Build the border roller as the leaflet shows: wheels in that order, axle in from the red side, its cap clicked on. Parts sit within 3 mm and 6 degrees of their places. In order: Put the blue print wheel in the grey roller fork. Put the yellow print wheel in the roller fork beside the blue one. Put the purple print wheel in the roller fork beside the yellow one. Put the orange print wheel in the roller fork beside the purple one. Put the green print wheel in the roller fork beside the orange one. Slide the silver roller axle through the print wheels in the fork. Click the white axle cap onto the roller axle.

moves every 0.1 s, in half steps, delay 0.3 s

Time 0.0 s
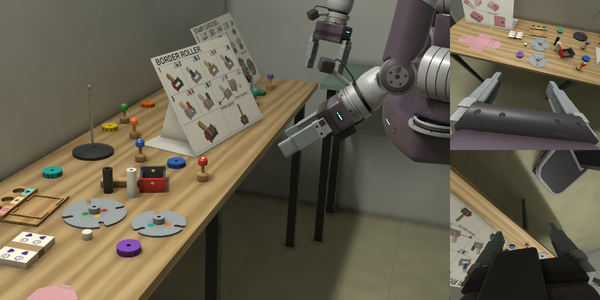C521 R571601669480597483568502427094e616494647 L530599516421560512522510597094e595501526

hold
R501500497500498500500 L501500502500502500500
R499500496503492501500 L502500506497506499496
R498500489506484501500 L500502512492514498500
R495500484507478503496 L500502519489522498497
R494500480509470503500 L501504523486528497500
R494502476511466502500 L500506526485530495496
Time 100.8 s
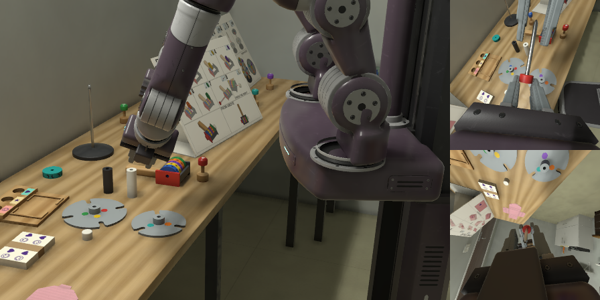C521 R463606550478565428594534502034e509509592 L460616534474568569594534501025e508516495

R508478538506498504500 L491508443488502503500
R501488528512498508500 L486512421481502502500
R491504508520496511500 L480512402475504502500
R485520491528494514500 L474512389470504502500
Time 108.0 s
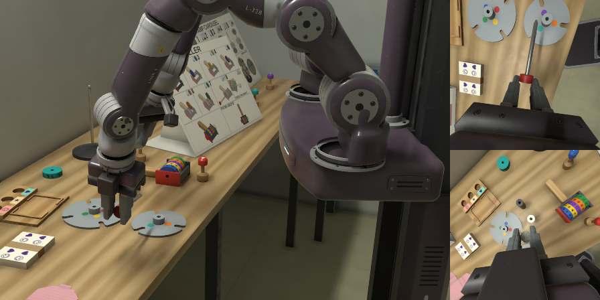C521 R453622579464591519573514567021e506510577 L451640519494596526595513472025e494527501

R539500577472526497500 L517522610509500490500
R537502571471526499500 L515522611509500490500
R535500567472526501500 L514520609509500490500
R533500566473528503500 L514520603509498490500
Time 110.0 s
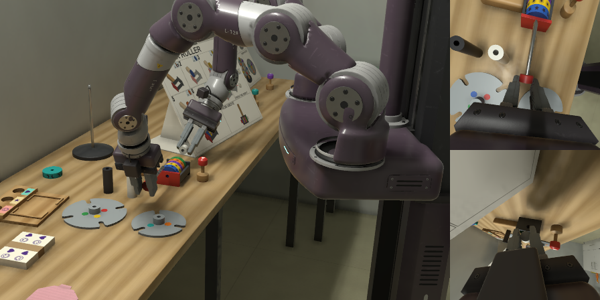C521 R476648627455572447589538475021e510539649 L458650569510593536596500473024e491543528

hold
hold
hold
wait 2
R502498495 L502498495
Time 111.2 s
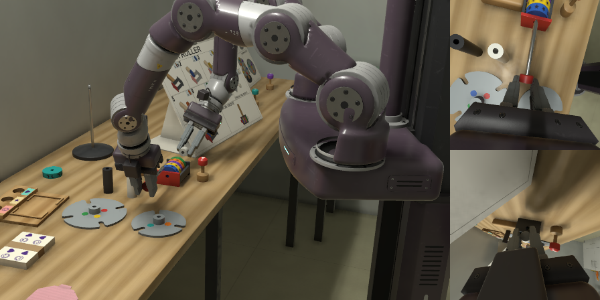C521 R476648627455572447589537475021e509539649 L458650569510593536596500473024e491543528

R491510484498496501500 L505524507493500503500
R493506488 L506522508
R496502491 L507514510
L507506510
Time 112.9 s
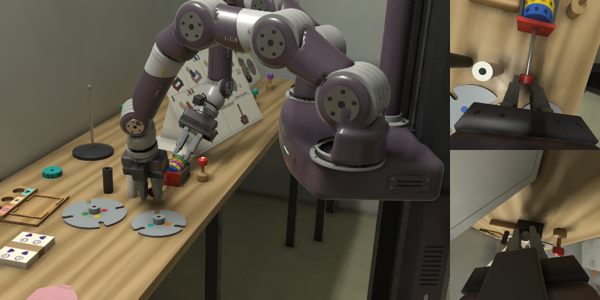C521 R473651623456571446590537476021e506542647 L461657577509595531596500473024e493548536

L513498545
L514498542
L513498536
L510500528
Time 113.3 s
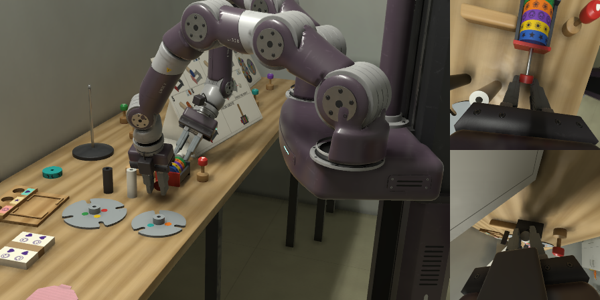C521 R473651623456571446590537476021e506542647 L464657587509595531596500473024e496550542

L506500519
L504500509
L503500503
L503500501
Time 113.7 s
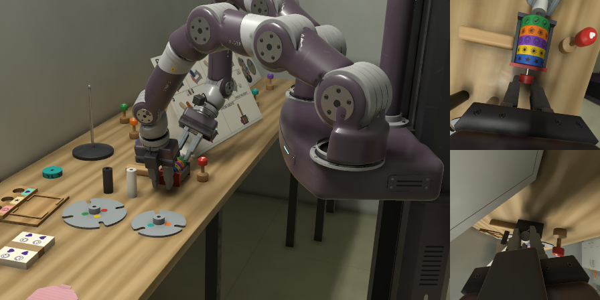C521 R473651623456571446590537476021e506542647 L466657594509595531596500473025e498552545

hold
hold
hold
R504498505
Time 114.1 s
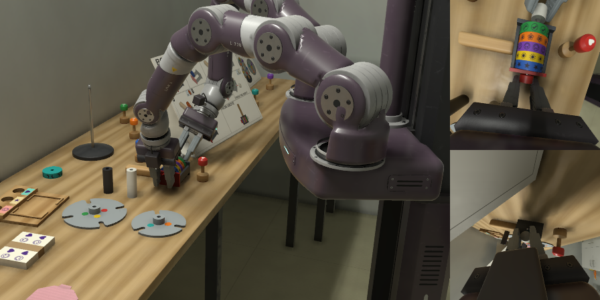C521 R473651623456571446590537476021e506542647 L466657595509595531596500473024e498552546

R506502513 L503500501
R506508515
R506514513502498499500 L503500501
R502516506
R501518497
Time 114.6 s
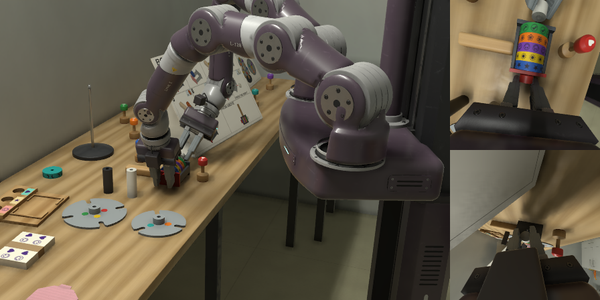C521 R474651625456571445590537476021e507542648 L466657596509595531596500473024e498552546

R498510490
R497502484
R500498485
R501498487
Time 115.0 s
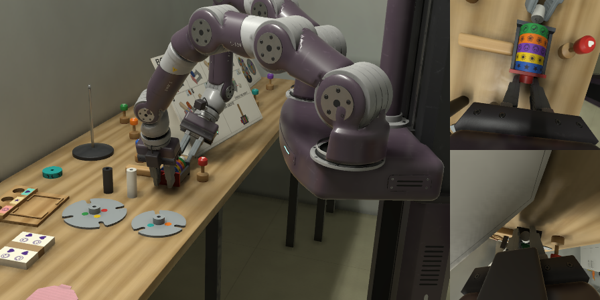C521 R474655626457572446590537477021e506546649 L466657596509595531596500473024e498553546

R500498489 L503498501
R501498491 L503498503
R501498491 L505500507
R502498488 L506500508
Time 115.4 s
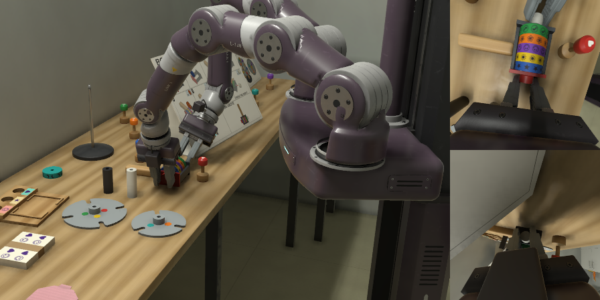C521 R473655624456572446590537477021e505546648 L466657596509595531596500473025e498552546

R501498487
R501500487498500501500
L503498503
L502498499
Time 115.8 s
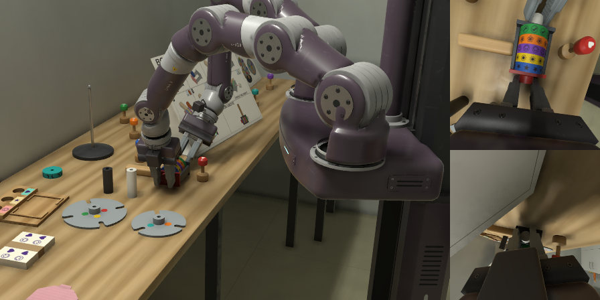C521 R473655624456573447590537477021e505545648 L466657596509595530596500473025e498552546

R501498493 L501498497
R501498497 L500498496
R503498501
R503498503
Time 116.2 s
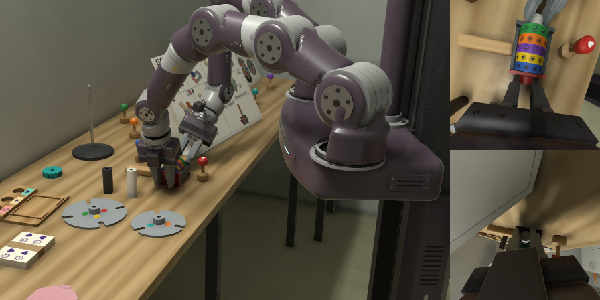C521 R473655623456572447590537477021e504546648 L466657596509595531596500473024e498552546

R504498505
hold
hold
hold
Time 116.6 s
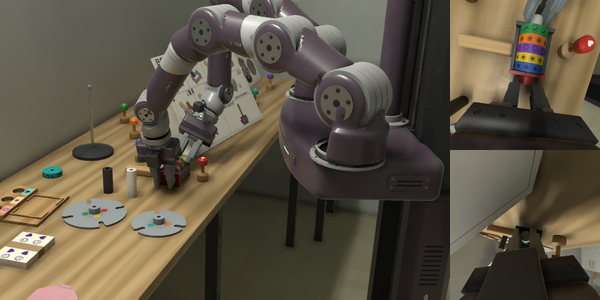C521 R473655623456572446590537477021e505546648 L466657596509595531596500473024e498552546

R503498501 L501498497
R502498499500500500517 L501498497500500500513
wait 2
L502498499
hold
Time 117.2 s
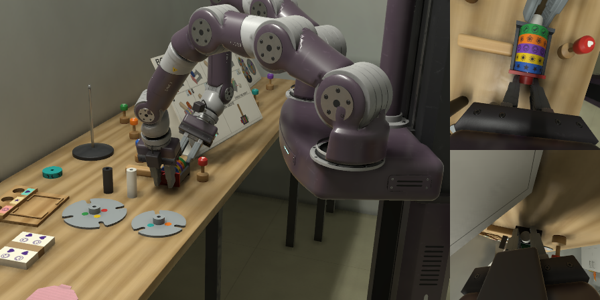C521 R473655624456571446590538476037e505546648 L466657596509595531596500473038e498552546

hold
hold
R508496503 L500492496
R512490508 L501484491
R515474520 L502470484
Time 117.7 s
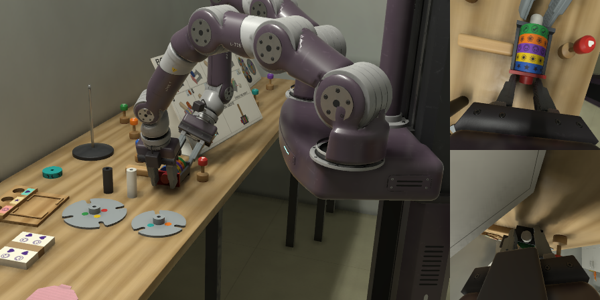C521 R473655624456571446590538476037e505546648 L466657596509595531596500473037e498553546

R518456527 L501454476
R522434530 L504434468
R522420530 L507420465
R522412530 L511416465
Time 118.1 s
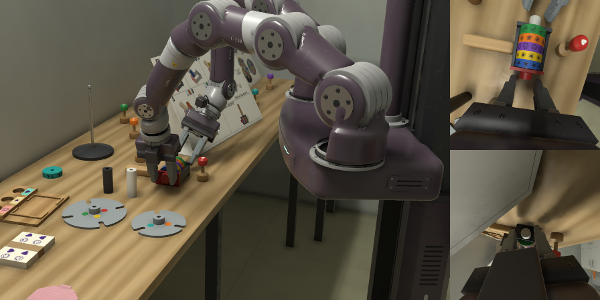C521 R476650628456572446590537477038e509541650 L466652593509595531596500473037e498547544

R520416526 L512420467
R514436518 L509440475
R509458511 L506460482
R504480505 L505480491
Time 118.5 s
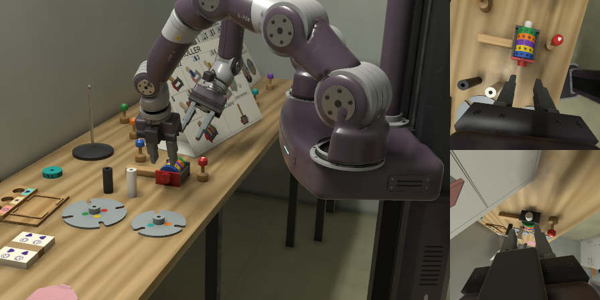C521 R480633634456572446590537477038e518527647 L467635586508594532596500473037e502532537

R501492502
hold
R501498497501500502500
R503498497 L501498497
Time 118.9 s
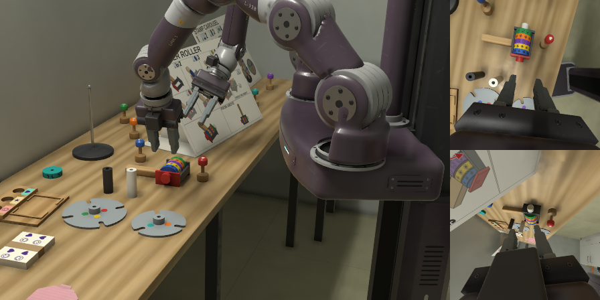C521 R481628636456572446590537477038e520523646 L468630584509595531596500473037e504528535

hold
hold
hold
hold
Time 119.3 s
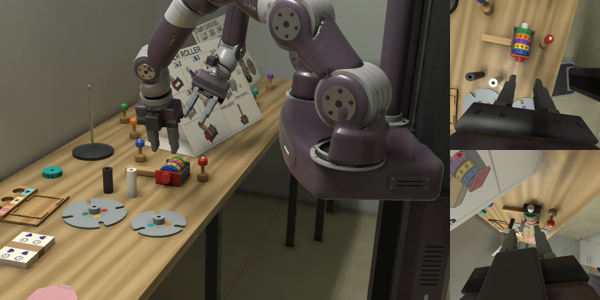C521 R481628636456572446590538477038e521523646 L468630584509595531596500473037e504528535

hold
hold
hold
hold
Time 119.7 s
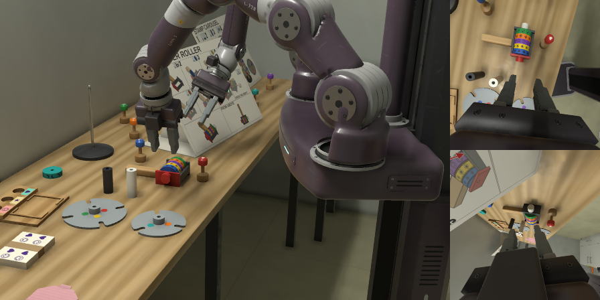C521 R481628636456572446590538477038e521523646 L468630584509595531596500473037e503528535

hold
hold
hold
hold
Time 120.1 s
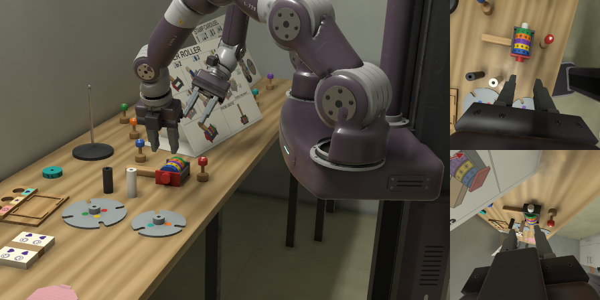C521 R481628636456572446590538477038e521523646 L468630584509595531596500473037e503528535

done
